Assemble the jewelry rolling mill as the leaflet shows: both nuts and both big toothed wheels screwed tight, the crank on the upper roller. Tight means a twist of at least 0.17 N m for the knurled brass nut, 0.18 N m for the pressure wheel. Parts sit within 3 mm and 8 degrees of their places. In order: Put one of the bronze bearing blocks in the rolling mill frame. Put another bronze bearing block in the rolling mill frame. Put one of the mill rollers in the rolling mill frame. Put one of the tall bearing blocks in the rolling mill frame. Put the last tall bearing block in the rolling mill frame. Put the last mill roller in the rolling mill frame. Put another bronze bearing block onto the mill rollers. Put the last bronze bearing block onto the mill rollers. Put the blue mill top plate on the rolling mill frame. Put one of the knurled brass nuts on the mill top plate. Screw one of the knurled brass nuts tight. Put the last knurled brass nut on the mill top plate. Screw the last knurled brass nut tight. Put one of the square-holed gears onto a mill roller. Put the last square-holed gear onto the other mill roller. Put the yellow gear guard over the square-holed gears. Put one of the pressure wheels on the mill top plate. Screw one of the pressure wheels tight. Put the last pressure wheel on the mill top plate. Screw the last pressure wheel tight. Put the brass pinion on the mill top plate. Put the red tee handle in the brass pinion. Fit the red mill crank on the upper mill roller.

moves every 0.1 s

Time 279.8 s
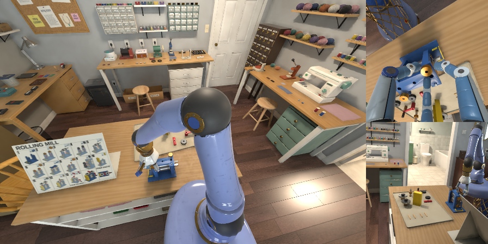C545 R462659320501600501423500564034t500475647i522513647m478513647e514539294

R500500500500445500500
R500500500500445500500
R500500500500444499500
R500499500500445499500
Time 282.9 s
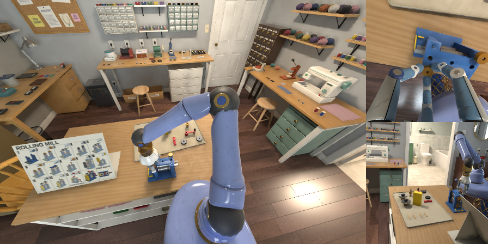C545 R462659321501600501599499489020t500483647i516509647m484510647e532556324

Rt500509495i485492492m515491492
R500500500500504500500
R500500500500523500500i486493493m514492493
R500499500500543500500
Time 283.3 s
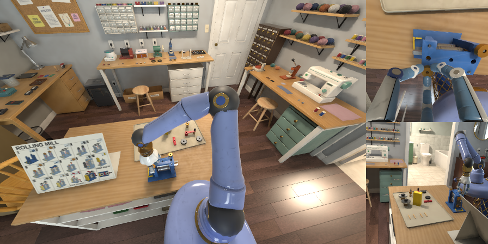C545 R462659321501600501597499475018t500484646i516508646m485509647e531554322

R500499500500553500500m513492493
R500500500500556500500i486495493
R500499500500556500500
R500499500500556500500
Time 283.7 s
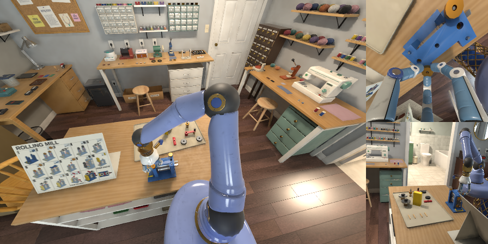C545 R462659321501600500538500407018t500484646i516508647m485509647e526548314

R500500500500555500500
R499499500500555500500
R499499500500555500500
R499500500500555500500
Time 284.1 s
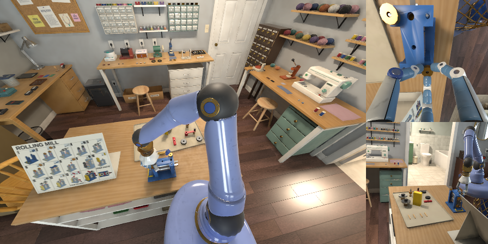C545 R462659321501600500457500410018t500484646i516508647m485509647e521543306

R499500500500555500500
R499499500500555500500i485496493m512491493
R499499500500556500500
R499500500500555500500
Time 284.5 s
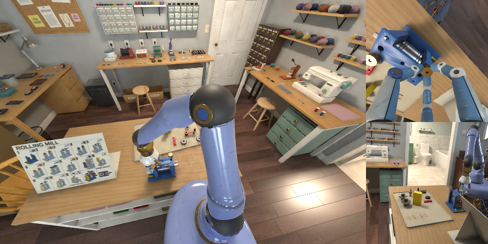C545 R462659320500600500404501471018t500483646i516508646m485509647e517541299

R499500500500555500500
R499499501500555500500
R499499501500556500500
R499500501500556500500i485497494
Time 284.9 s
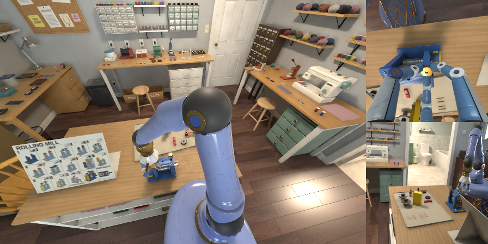C545 R462659320501600500414500551018t500483646i515507646m485508647e514539295

R499500501500555500500
R499499501500556500500
R500499501500556500500
R500500501500555500500
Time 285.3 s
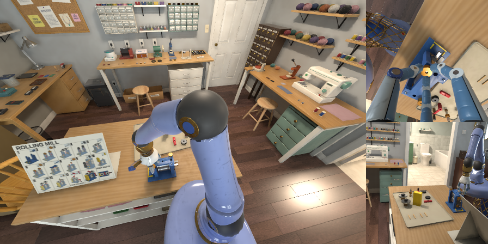C545 R462659320501600500481500598018t500483646i514508646m484508647e511539291

R500500500500555500500
R500499500500555500500
R500500500500555500500t500510495i488496494m514493493
R500500500500556500500
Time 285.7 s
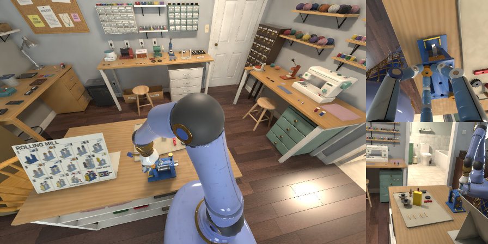C545 R462659320500600500560500580018t500483646i514509646m484508647e509539288

R500499500500555500500e497500495
R500499500500551500500
R500499500500533500500
hold
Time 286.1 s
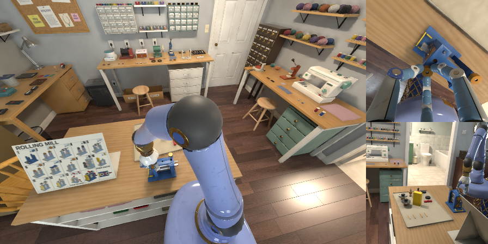C545 R462659320500600500594500534018t500484646i515509647m484509647e507538286

hold
R500499500500500500500
Rt500506497i490496495m511494495
Rt500502499i497498499m504498499
Rt500499500i501500500m499500500
Rt500499500i501501500m499501500
Rt500498500i501501500m499501500
Rt500498500i502501500m498501500
Rt500494500i505503499m495502499
Rt500494500m496502499
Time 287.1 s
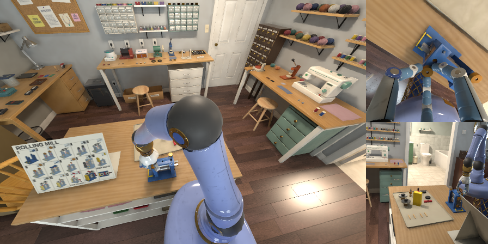C545 R461659320500600500595500533026t500480646i518511647m481511647e507538286

hold
Ri502501500
R501500500500496500500
R501499500501478500500
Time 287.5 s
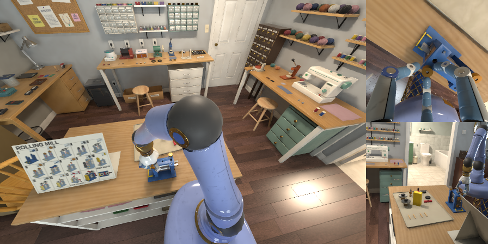C545 R462659320500600500594500535034t500475646i521513646m478512647e507538286

R500497500501458500500
R500497500500449500500
R500499500500448499500t500499500
R501500500500447499500
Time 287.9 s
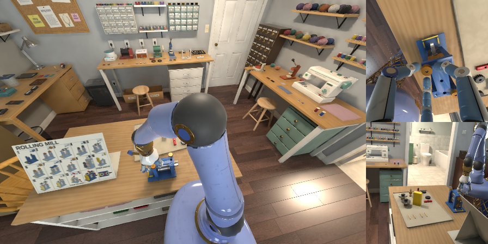C545 R462658320501600501550499586034t500475646i521513646m478512647e509538287

R501500500500447500500
R501500500499447500500
R500500500499447500500
R500500501500447500500
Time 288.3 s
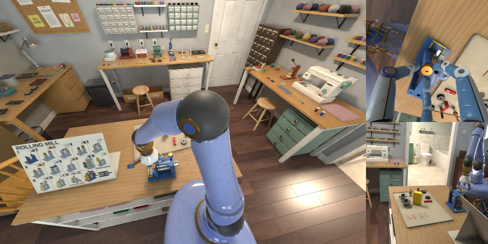C545 R462658320501600500472500596034t500474646i521513646m478512647e512538290

R500500501500448500500
R500500500500447500500
R500500500500447500500
R500500500500447500500
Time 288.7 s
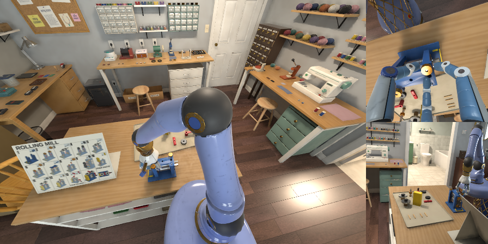C545 R462658321501600500417500556034t500474646i521513646m478512647e514539294

R499500501500447500500e507503513
R499500501500447500500
R499500500500448500500
R499500499500447500500
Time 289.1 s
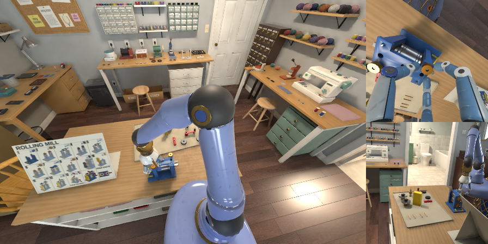C545 R461658321500600500405501470034t500474646i521513646m478512647e517540299

R500500500500448499500
R500500500500448500500
R499500499500451500500
R500500499500469500500
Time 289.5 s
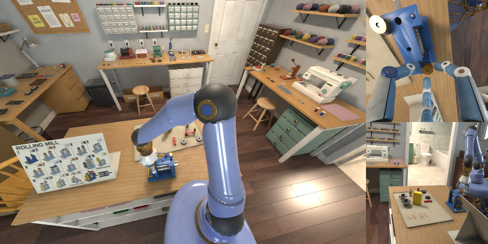C545 R461658321501600500445501416034t500474646i521513646m478512647e520542304

hold
R500500500500499500500
hold
Rt500502500i499499500m503499500
Rt500507500i494496500m507496500
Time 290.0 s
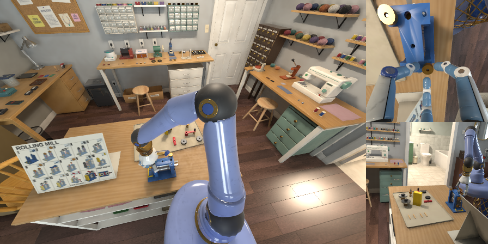C545 R461658321501600500461501408034t500475646i521513646m478512647e520543305

Rt500511500i491494500m510494500
Rt500511500i490494500m510495500
Rt500500499i497498498m503499498
Rt500507494i487492491m510494492
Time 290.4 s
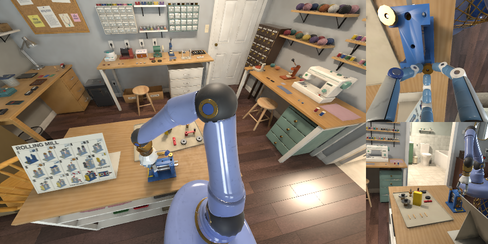C545 R461658321501600500461501408020t500482647i518511648m486508647e520543304

Rt500516489i476486482m520489484
Rt500514493i480488487m515491490
Rt500513494i479487487
Rt500506497i486492492m512495493
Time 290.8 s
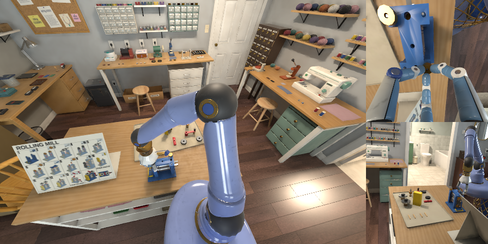C545 R461658321501600500461501408011t500487643i514508644m489504643e520543304

R500502501500504500500t500507497i485491492m513494492
R500504501500524500500t500507496i484491491m514494491
R501505502500546500500t500508496i483490490m515493491
R501505501500557500500t500509495i482490489m516493490
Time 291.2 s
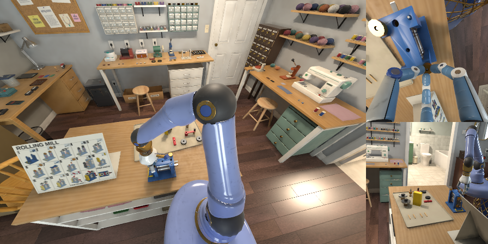C545 R461658321501600500440501420011t500487643i514508644m489504643e518542302

R501505501500559500500t500510495i481489489m517492489
R501505501500559500500t500511494i480489488m518492488
R502505500500559500500i479488487m519491487
R501505500500559500500t500512493i478488486
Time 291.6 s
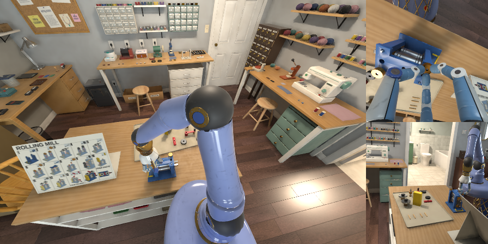C545 R461658321501600500400501505011t500487643i514508644m489504643e515540296

R501505499500558500500t500513493i478487485m520491486
R501505499500559500500
R501505498500559500500
R500505498500559500500
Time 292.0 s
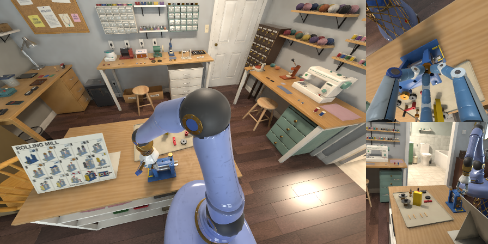C545 R462658321501600500439500580011t500486643i514508644m489504643e512539292

R499505498500559500500
R499505498500559500500
R498505498500559500500
R497505499500559500500
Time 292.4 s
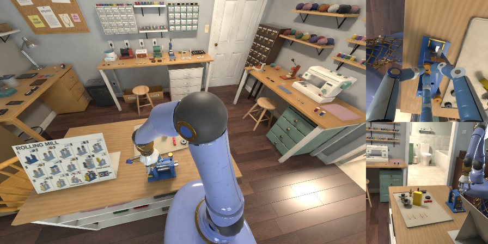C545 R462658321501600500521500598011t500487642i515507644m490506643e509538288

R497505499500556500500
R497506500500535500500
R497506500501513500500
hold
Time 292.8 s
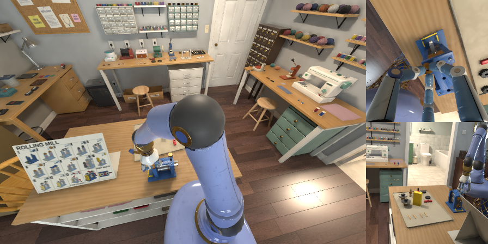C545 R462658320501600500567500574012t500488642i517503644m492510643e508538286

R497506501500502500500
hold
R497506501500502500500
R497506501500509500500
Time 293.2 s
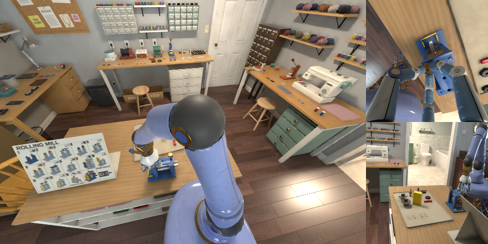C545 R462658320501600500568499573013t500488642i517503644m492511643e508538286

R497506501500516500500
R497506501500513500500
hold
hold
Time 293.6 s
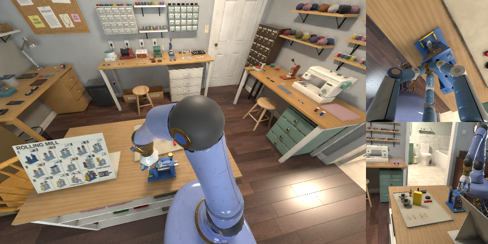C545 R462658320501600500578499562013t500488642i518502644m493512643e507538286

R498506502500510500500
R498506502500517500500
R498506502500513500500
R498506502500506500500
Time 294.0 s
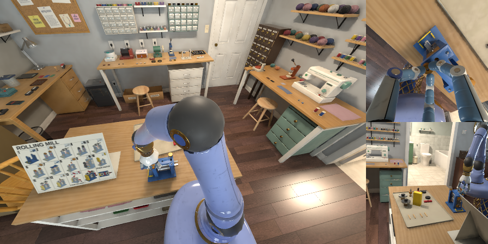C545 R462658320501600500586499550013t500488642i518502644m493512643e507538285

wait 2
Rt500509495i478492487m515487488
Rt500501500i489497495m505493496
Rt500491503i501505501m492501502
Rt500487505i506507503m487504504
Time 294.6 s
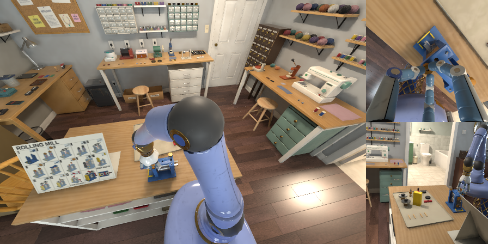C545 R462658320500600500587499549014t500487641i517502643m491513643e507538285

Rt500485505i508509503m485504504
Rt500483507i508510504m485503504
Rt500481507i501507501m493498501
R499501500t500496501i499503500m498497500
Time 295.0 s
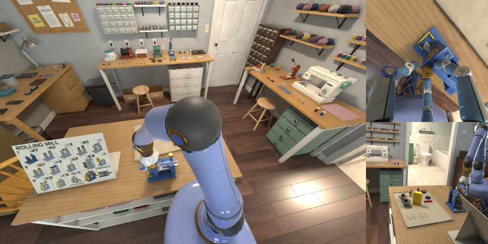C545 R462659320501600500587499549040t500471648i524511647m476515647e507538285

R500498500500489500500t500503499i498502500
R500497500500468500500i499500500m502499500
R501497500500454500500t500504499
R502498500500449500500m501500500e509500508
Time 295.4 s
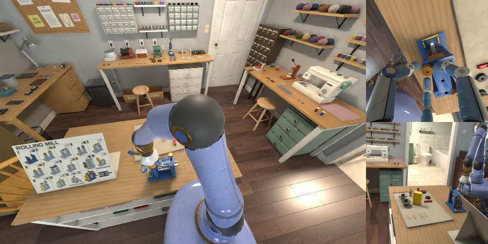C545 R462658320501600500553499585036t500474647i522513647m478513647e508538286

R502499501500461500500t500501500
R501500501500482500500
R500500499500495500500
hold
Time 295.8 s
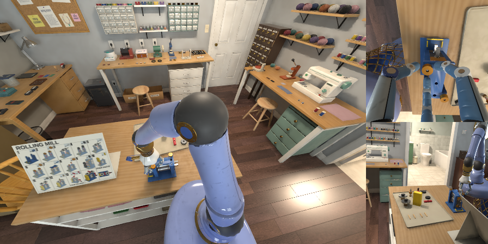C545 R462658320501600501529499596035t500475647i522513647m478513647e510538288

R500500500
Rt500506500i495497500m505497500
Rt500512500i491494500m510494500
Rt500512500i490494500m511494500
Rt500503499i496497499m505497498
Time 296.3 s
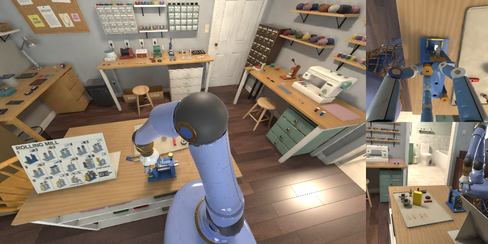C545 R462658320501600500529499596020t500482648i517510647m485509647e510538288

Rt500510494i486492492m512493492
Rt500518488i476486483m522487483
Rt500519489
Rt500516492i480488487m518490489
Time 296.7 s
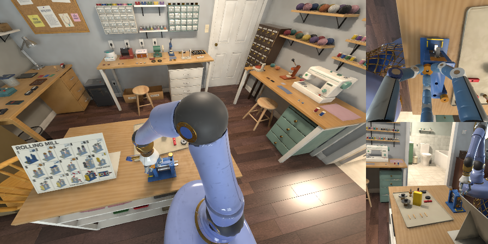C545 R462658320501600501529499596015t500485645i515508646m488506644e510538288

Rt500514493i480489487m515493492
Rt500509495i483491489m516492490
R500504500499507500500t500510495i482491489m517492490
R499505500499519500500t500511494i481490488m518491489
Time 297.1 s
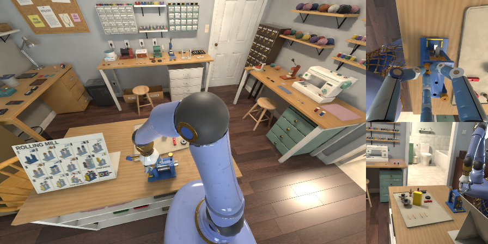C545 R462658320500600500533500595011t500488643i514507645m488506644e510538288

R499506500500528500500i480490487m518491488
R498507500500530499500t500513493i478490486m518489487
R498507501500525499500i476490485m518488486
Rt500513492i474490484m519486485
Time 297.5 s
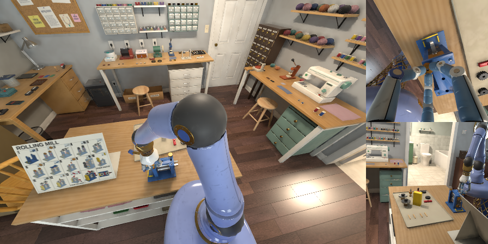C545 R462658320501600500563500578012t500489643i517504645m491509644e509538287

R498507501500504500500
Rt500514492i472491483m520484484
hold
R498507501500505500500
